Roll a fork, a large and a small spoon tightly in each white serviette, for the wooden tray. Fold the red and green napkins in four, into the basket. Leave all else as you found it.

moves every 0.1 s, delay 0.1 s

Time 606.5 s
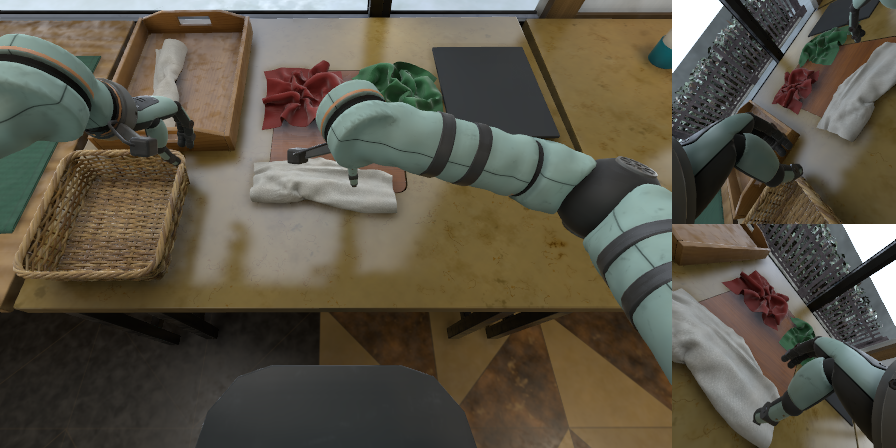C562 R511611339508600499509501600070t512498605i518581606m503581606e576577300 L444596330500600497475497403023t513478604i518443605m504444605e379554260 E500552

R474502500501502498500 L478485476502505500500
R474502500501502498500 L479486478501505499500
R480505500500502499500 L486489484501504500500
R486509500500502499500 L493494491500503500500
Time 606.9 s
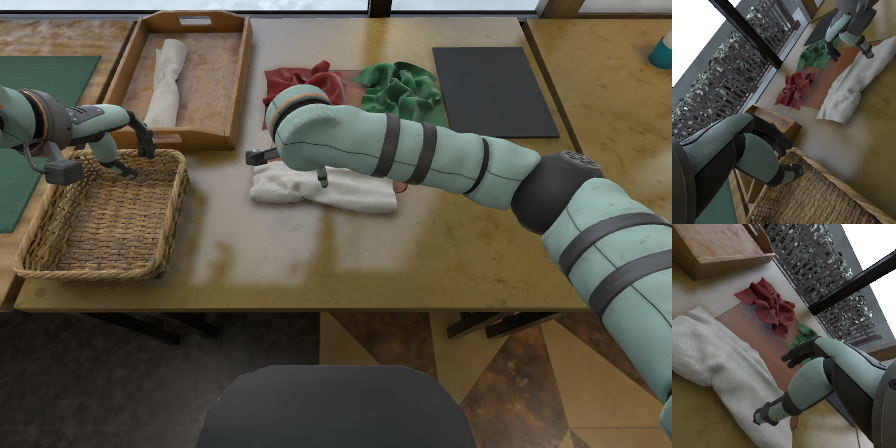C562 R499613340511599499512500599070t512498605i518581606m503581606e564577301 L435590320500600500468500405023t513478604i518443605m504444605e374540246 E500552

R489512500 L497496496
R489512499500501499500 L497497496500501500500
R488511498500502499500 L497497495500502500500
R488510499 L497496495
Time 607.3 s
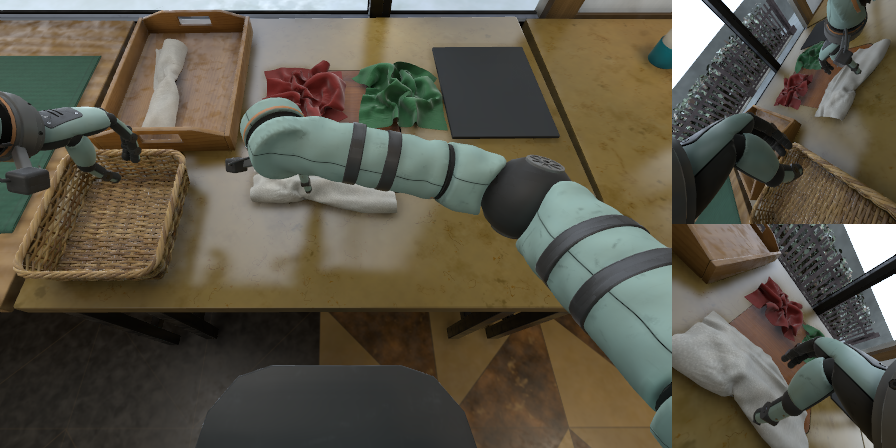C562 R494619340513599498515500599070t512498605i518581606m503581606e557579299 L433589318500600500465501406023t513478604i518443605m504444605e374535242 E500552

R493506499
R499501499500500500500 L500498498
hold
hold
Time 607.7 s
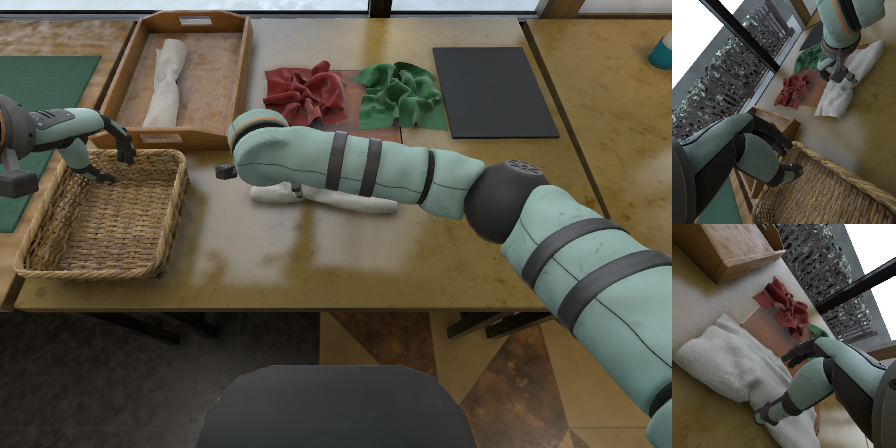C562 R491621340514599498516500599070t512498605i518581606m503581606e554579299 L432589318500600500464500407023t513478604i518443605m504444605e374533242 E500552

hold
hold
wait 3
R501503499
R501508499 L501498498
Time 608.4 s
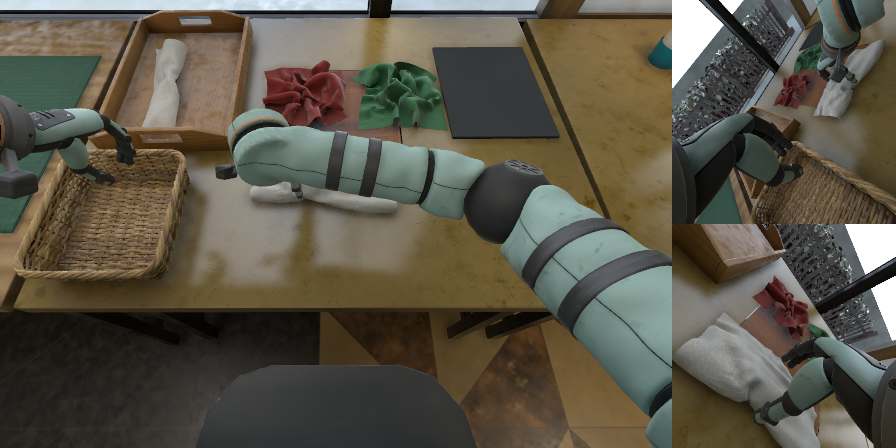C562 R491622340514599498516500599070t512498605i518581606m503581606e554579299 L432589318500600500464500407023t513478604i518443605m504444605e374533242 E500552

R502510499
R502509499
hold
R501500499
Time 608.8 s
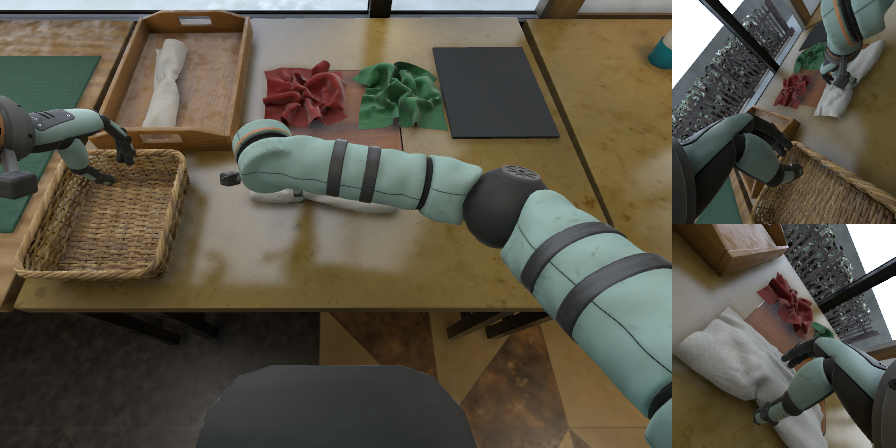C562 R491626340514599498516500599070t512498605i518581606m503581606e554581298 L432589317500600500464500407023t513478604i518443605m504444605e374533242 E500552

hold
hold
R501501499
R501504498
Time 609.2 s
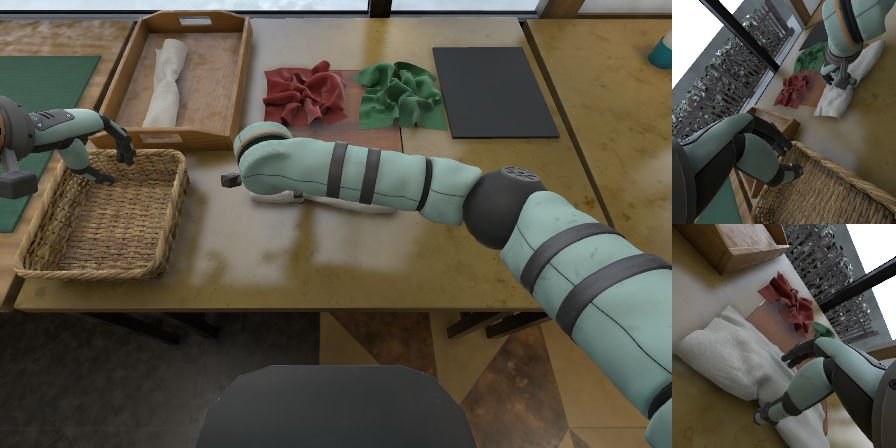C562 R491627340514599498516500599070t512498605i518581606m503581606e555581298 L432589317500600500464500407023t513478604i518443605m504444605e374533242 E500552

R501505498
R501505499
R501505499
R502505498
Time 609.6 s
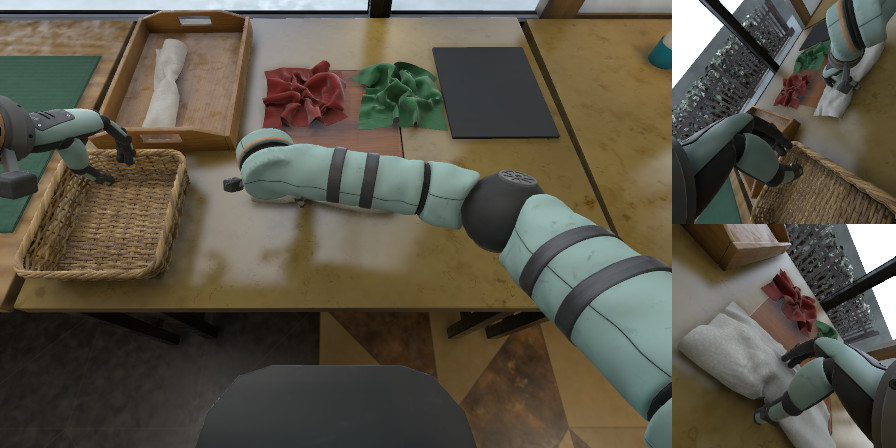C562 R491630340514599498516500599070t512498605i518581606m503581606e554582297 L432589317501600500464500407023t513478604i518443605m504444605e374533242 E500552

hold
R501500499
hold
L501499499
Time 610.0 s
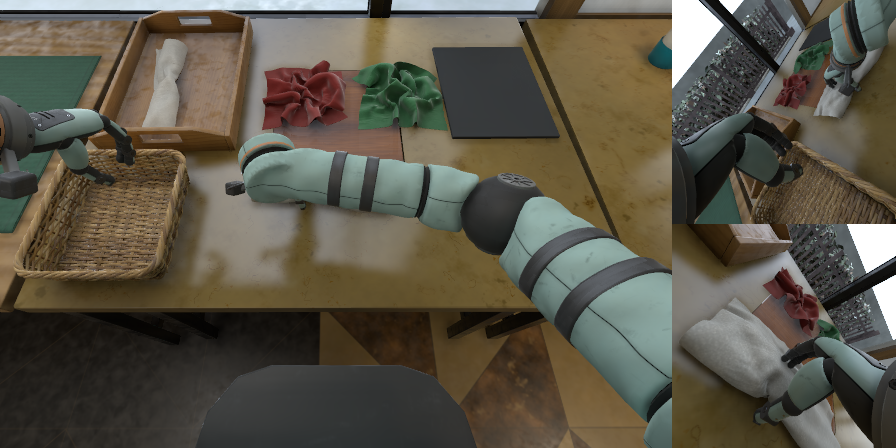C562 R492631340514599498516500599070t512498605i518581606m503581606e554583297 L432589317500600500464500407023t513478604i518443605m504444605e374533242 E500552

hold
Rt500501500i500499500m500498500
Rt500504500i500496500m500495500
hold
R501498499t500503500i500497500m500495500
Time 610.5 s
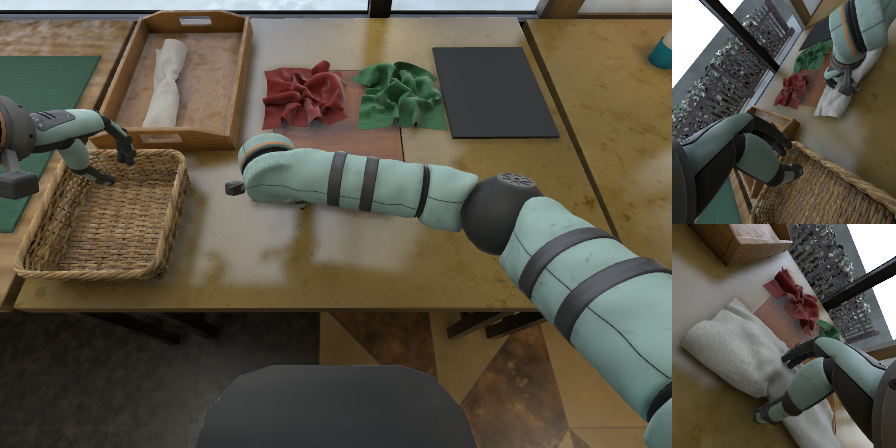C562 R492631340514599498516500599065t513500605i518578606m503578606e554583297 L432589317501600500464500407023t513478604i518443605m504444605e374533242 E500552

Rt500503500i500496500m500495500
Rt500503500m500495500
R501498499t500503500i500497500m500495500
Rt500503500i500497500m500495500
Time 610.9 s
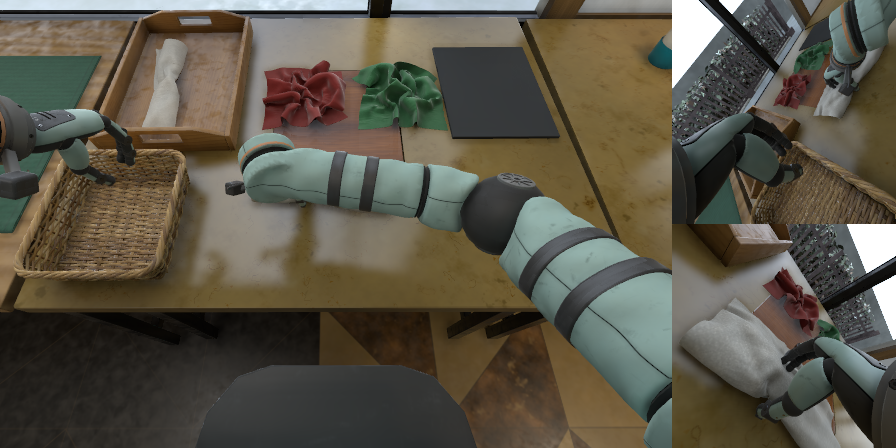C562 R492631340514599498516500599057t513504605i518574606m503572606e554583297 L432589317501600500464500407023t513478604i518443605m504444605e374533242 E500552

Rt500503500i500496500m500495500
Rt500503500m500495500
Rt500503500i500496500m500495500
Rt500503500i500496500m500494500
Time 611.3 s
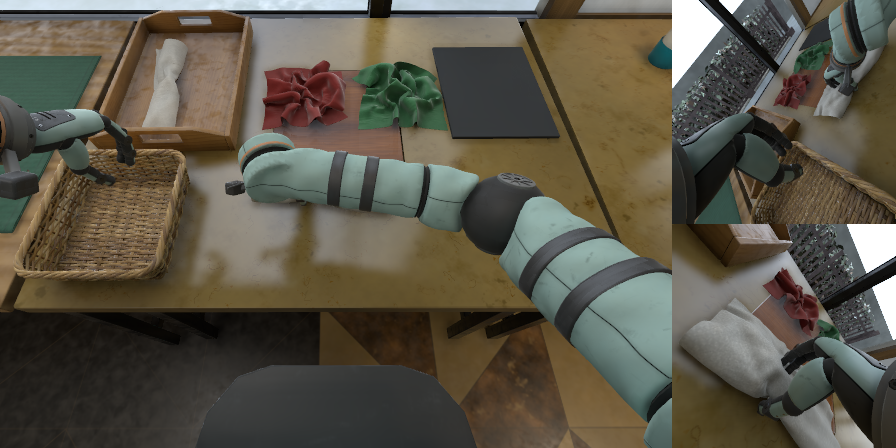C562 R492631340514599498516500599049t513507605i518570606m503566606e554583297 L432589317501600500464500407023t513478604i518443605m504444605e374533242 E500552

Rt500504500i500496500m500494500
Ri500495500m500494500
Rt500504500i500495500m500494500
Rt500504500i500494500m500494500
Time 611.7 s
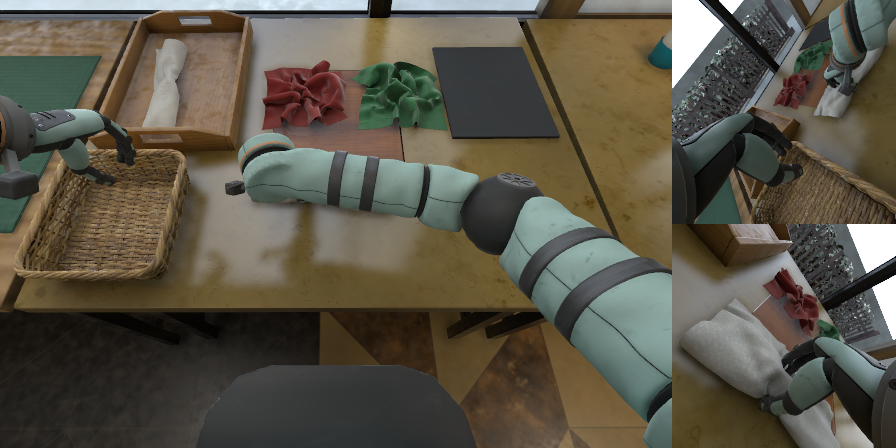C562 R492631340514599498516500599039t513510605i518565606m503559606e554583297 L432589317501600500464500407023t513478604i518443605m504444605e374533242 E500552

Rt500505500i500494500m500494500
Rt500505500i500494500m500494500
Rt500506500i500493500m500494500
Rt500506500i500493500m500494500
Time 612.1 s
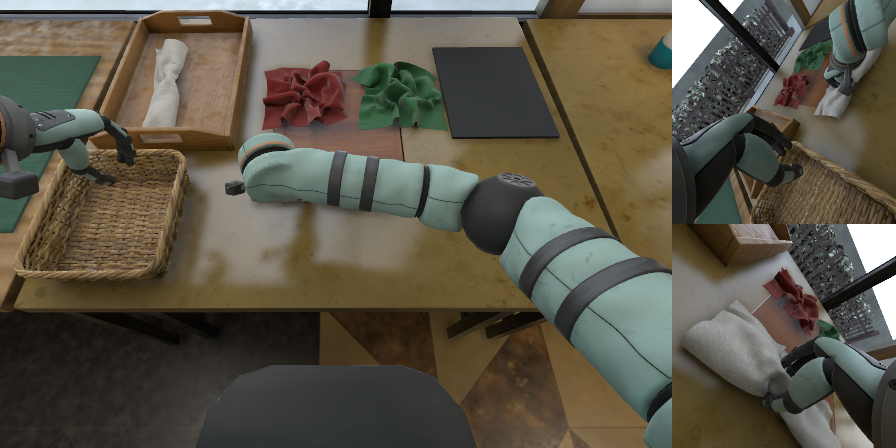C562 R492631340514599498516500599029t512514605i518558606m503552606e554583297 L432589317500600500464500407023t513478604i518443605m504444605e374533242 E500552

Rt500507499i500493499m500493499
Rt500507499i500493499m500493499
Rt501508500i500494500m500493499
Rt501502500i500495500m500493499
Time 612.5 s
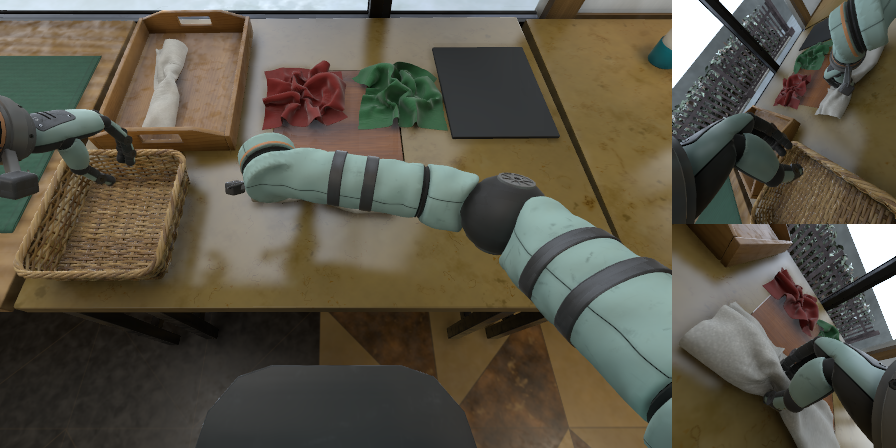C562 R492631340514599498516500599019t512517605i518551605m503547606e554582297 L432589317500600500464500407023t513478604i518443605m504444605e374533242 E500552

Ri500494500m501498499
Ri500493499 L501498499
Ri500493499
Ri500494499m500499499
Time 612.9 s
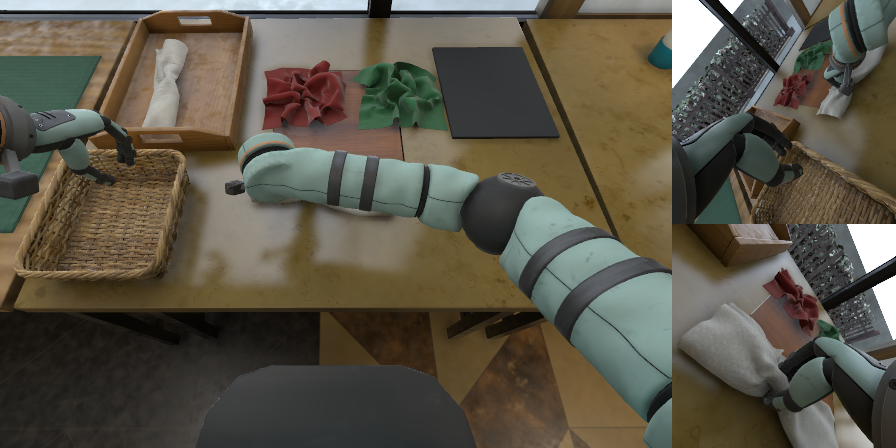C562 R492631340514599498516500599016t513516605i518545606m504546606e554583297 L433589317501600500464500407023t513478604i518443605m504444605e374533242 E500552

Ri500494498
Rt500508499i499498499m500498499
Rt501513497i499496498m500496498
Rt501516497i499495498m500495498
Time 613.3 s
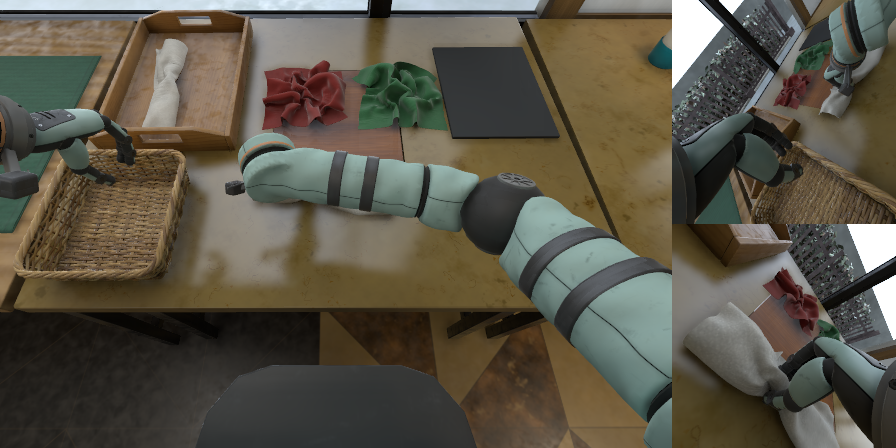C562 R492631340514599498516500599010t513520605i518540605m504545605e554583297 L433589317501600500464500407023t513478604i518443605m504444605e374533242 E500552

Rt501515496i499493497
hold
Ri499492497m500496499
Rm501495498
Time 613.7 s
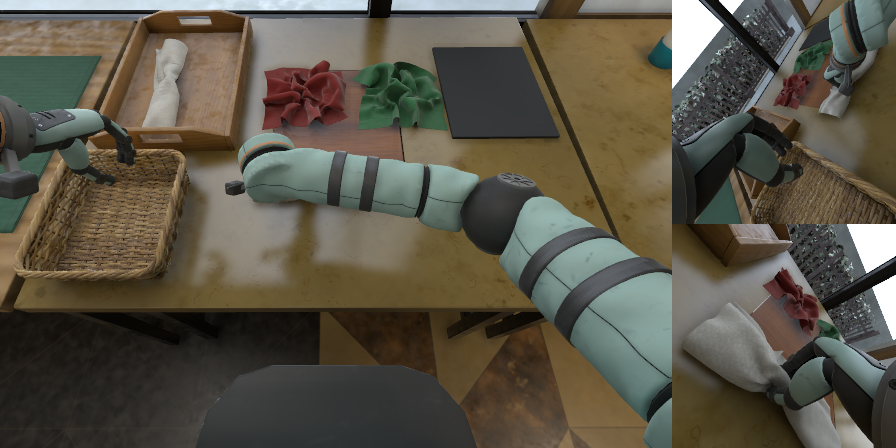C562 R492631340514599498516500599007t513523604i517542605m503544605e554583297 L433589317500600500464500407023t513478604i518443605m504444605e374533242 E500552

Rt501514497i499491497
Ri499491496
Ri499490496m500494498
Rt501516496
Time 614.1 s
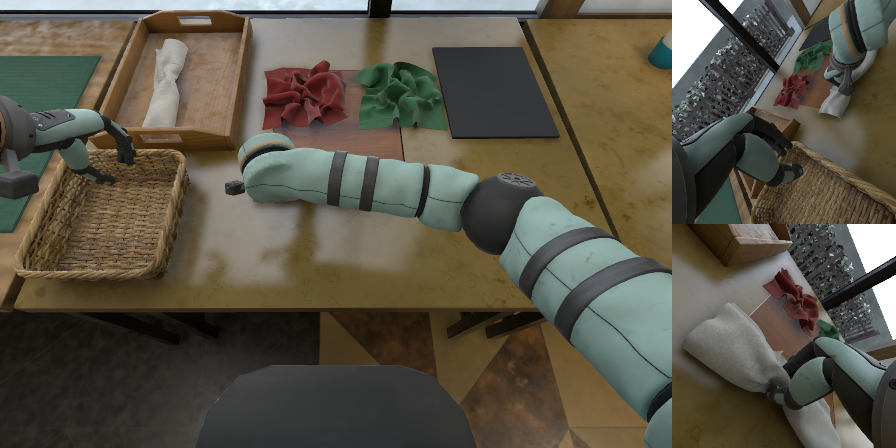C562 R492631340514599498516500599007t512522605i516540605m504542605e554583297 L433589317500600500464500407023t513478604i518443605m504444605e374533242 E500552

hold
Rm500495498
Ri501491496
hold
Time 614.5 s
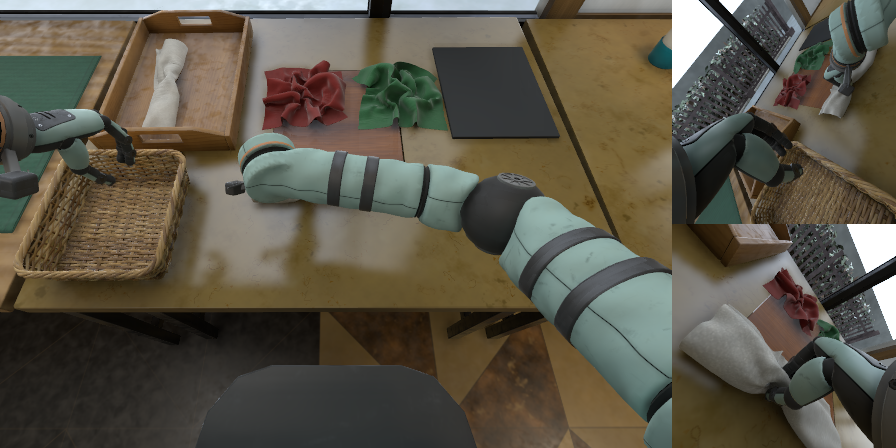C562 R492631340514599498516500599007t512521605i516540605m503542606e554583297 L433589317501600500464500407023t513478604i518443605m504444605e374533242 E500552

hold
Rt502518495m501494497
hold
hold
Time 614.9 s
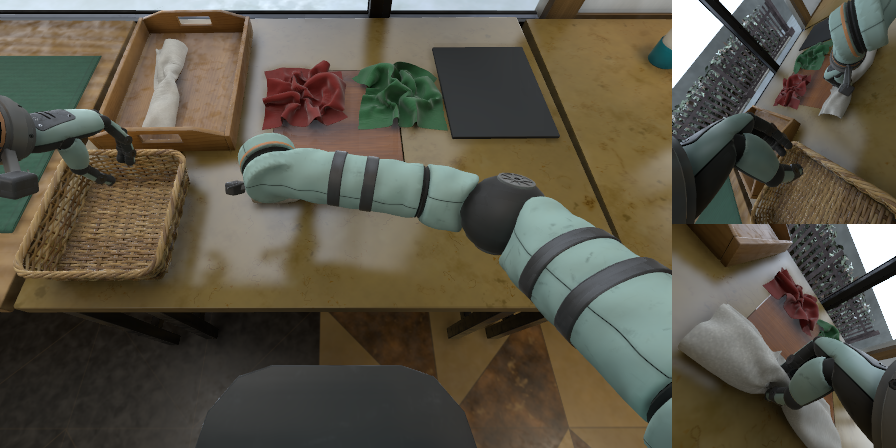C562 R492631340514599498516500599006t513521605i520539605m504541606e554583297 L433589317500600500464500407023t513478604i518443605m504444605e374533242 E500552

hold
hold
hold
R501495499
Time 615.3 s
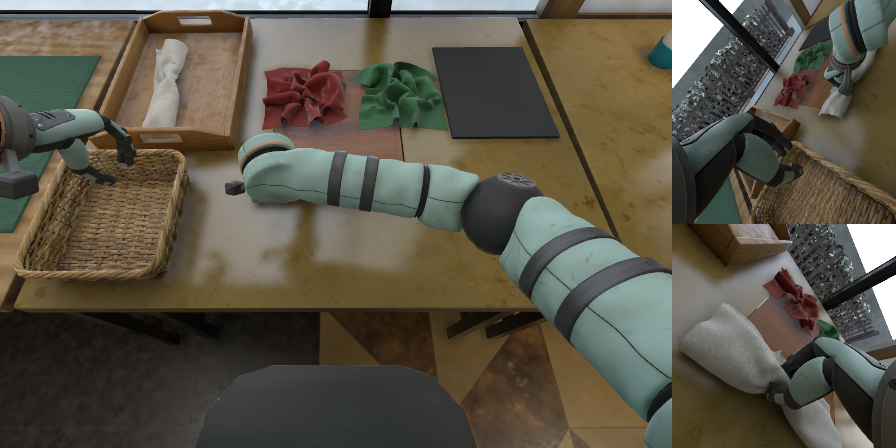C562 R492631340514599498516500599006t513521605i520539605m504541606e554583297 L433589317500600500464500407023t513478604i518443605m504444605e374533242 E500552

R501492499
R501490499
R501490499e499494503
R501491499e499494503
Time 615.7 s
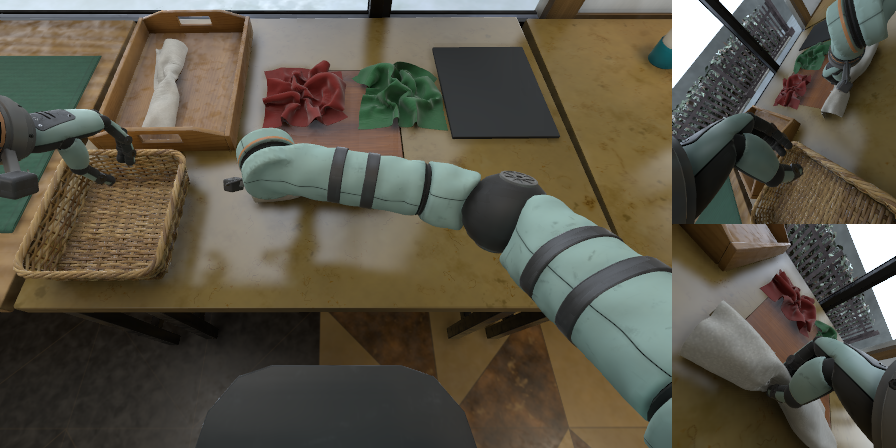C562 R492628340514599498516500599000t513526604i519537604m504540605e555581298 L433589317501600500464500407023t513478604i518443605m504444605e374533242 E500552

R501491499
R501490499
R501490499
R501490499
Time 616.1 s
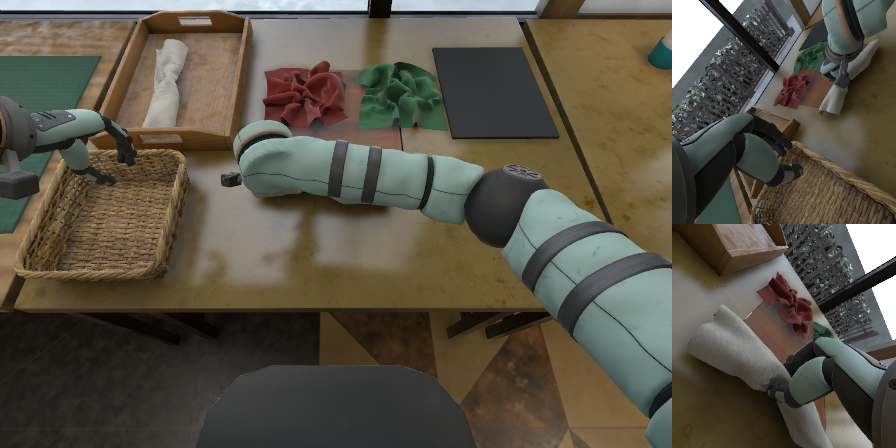C562 R492625340514599498516500599000t513526604i519537604m504540605e555580298 L433589317501600500464500407023t513478604i518443605m504444605e374533242 E500552

R501491499
R501493499
hold
hold
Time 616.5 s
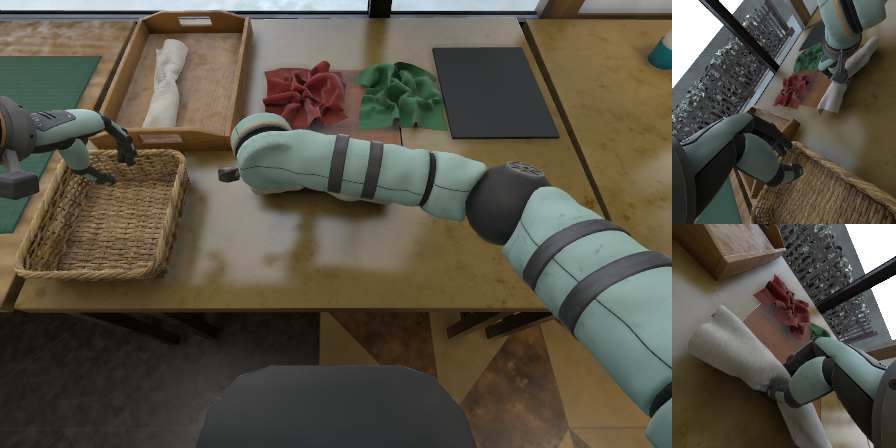C562 R492623340514599498516500599000t513526604i519537604m504540605e555580299 L433589317500600500464500407023t513478604i518443605m504444605e374533242 E500552

hold
hold
R502493499500497500500
R504487500500494500500
R505484501500494500500
